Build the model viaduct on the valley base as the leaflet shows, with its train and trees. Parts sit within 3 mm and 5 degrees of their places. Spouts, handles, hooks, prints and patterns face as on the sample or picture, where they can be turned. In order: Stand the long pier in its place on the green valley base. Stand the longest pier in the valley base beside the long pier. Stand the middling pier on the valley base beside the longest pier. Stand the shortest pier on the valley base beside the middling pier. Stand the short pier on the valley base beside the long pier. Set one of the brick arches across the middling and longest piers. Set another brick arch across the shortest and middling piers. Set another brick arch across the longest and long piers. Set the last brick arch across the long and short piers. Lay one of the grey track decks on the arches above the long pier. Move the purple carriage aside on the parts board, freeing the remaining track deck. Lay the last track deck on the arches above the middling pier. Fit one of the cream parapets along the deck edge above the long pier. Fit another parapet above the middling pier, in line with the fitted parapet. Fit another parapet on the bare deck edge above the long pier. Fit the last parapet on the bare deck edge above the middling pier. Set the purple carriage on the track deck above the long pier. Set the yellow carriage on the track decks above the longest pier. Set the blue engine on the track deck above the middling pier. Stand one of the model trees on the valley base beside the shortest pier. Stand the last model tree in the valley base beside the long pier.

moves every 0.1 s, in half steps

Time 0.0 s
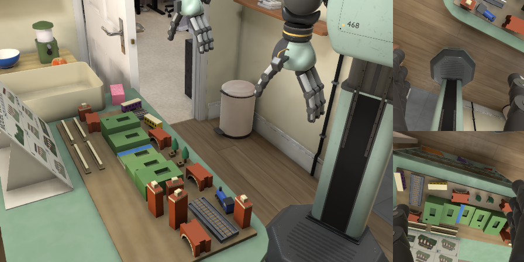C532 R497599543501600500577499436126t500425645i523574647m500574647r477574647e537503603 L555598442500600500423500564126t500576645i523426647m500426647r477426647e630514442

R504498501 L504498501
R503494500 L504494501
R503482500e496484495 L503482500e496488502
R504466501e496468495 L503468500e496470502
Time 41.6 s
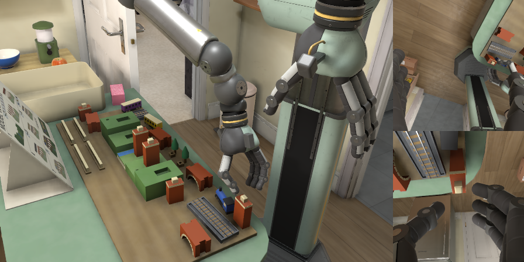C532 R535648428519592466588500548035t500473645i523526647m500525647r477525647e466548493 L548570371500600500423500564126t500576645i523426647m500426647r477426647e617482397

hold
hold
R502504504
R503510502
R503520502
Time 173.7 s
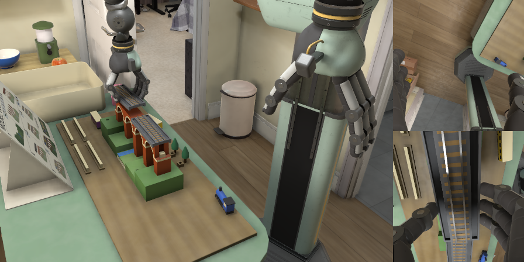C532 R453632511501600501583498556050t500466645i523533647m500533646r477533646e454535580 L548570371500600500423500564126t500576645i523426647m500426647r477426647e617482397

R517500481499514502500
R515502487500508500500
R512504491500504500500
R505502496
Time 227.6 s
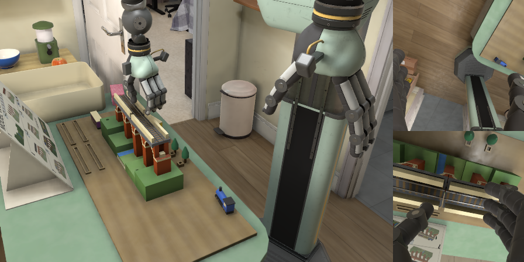C532 R468627491502600499579498438065t500458645i523541647m500541646r477541647e447529557 L548570371500600500423500564126t500576645i523426647m500426647r477426647e617482397

R506498492500462500500
R507498490500462500500
R507500490500462500500
R504500491500462500500
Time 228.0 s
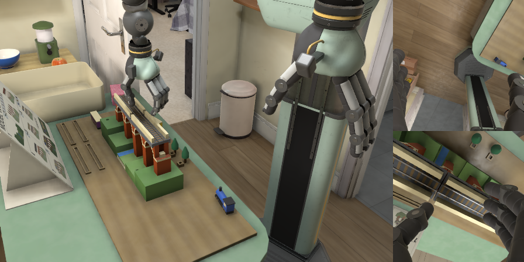C532 R469627489502600500593498464065t500458645i523541647m500541646r477541647e447529554 L548570371500600500423500564126t500576645i523426647m500426647r477426647e617482397

R504500491499462502500
R506498489500462503500
R507498490502462501500e497494478
R507498490500462500500e500490477
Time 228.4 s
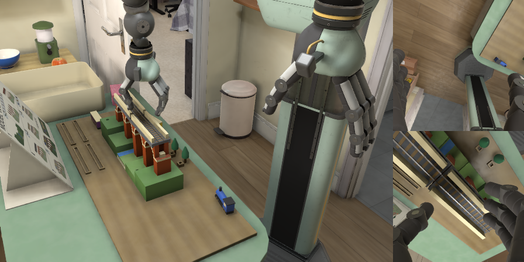C532 R469627486502600501600498492065t500458645i523541647m500541646r477541647e446529550 L548570371500600500423500564126t500576645i523426647m500426647r477426647e617482397

R506500489499464502500
R506500489499462502500
R506500492500462500500
R506500492500464500500
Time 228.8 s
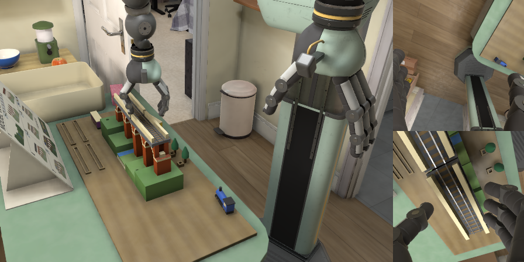C532 R470628484501600501598499520065t500458645i523541647m500541646r477541647e446528547 L548570371500600500423500564126t500576645i523426647m500426647r477426647e617482397

R504500491499462502500
R504500491499466502500
R506500492500470500500
R507504490500476500500
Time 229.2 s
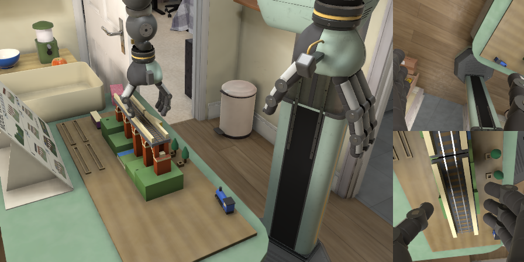C532 R471628482501600501590499545065t500458645i523541647m500541646r477541647e446528545 L548570371500600500423500564126t500576645i523426647m500426647r477426647e617482397

R506508489499482502500
R505512494
R503512500500498500500
R502508501
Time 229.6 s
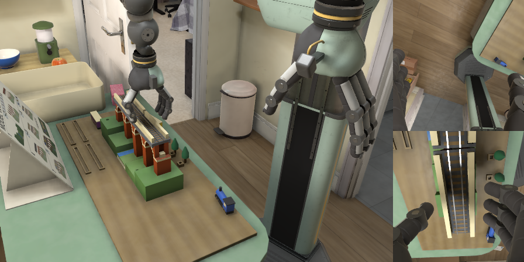C532 R471631480501600500586499552065t500458645i523541647m500541646r477541647e446529542 L548570371500600500423500564126t500576645i523426647m500426647r477426647e617482397

hold
hold
hold
R498498506
R493498515
